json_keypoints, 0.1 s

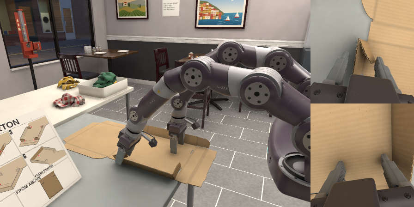R 510 -56 795, 0 0 -100, 2 -100 0, 76. L 656 155 822, 38 1 -92, 2 -100 0, 56. Base. Camera 172 768 1344, 45 -82 -36, -88 -48 -1
{"right": {"points": [510.0, -56.3, 914.9, 509.7, -8.4, 794.9, 511.1, -104.2, 794.9]}, "left": {"points": [610.4, 154.5, 932.8, 657.0, 117.6, 821.9, 655.8, 193.4, 822.1]}, "base": [0.0, 0.0, 0.000]}

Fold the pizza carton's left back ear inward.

{"right": {"points": [509.0, -57.2, 906.8, 508.7, -9.2, 786.8, 509.9, -105.3, 786.8]}, "left": {"points": [597.2, 149.7, 933.5, 628.5, 94.5, 817.5, 626.9, 205.7, 817.4]}, "base": [0.0, -0.1, 0.000]}
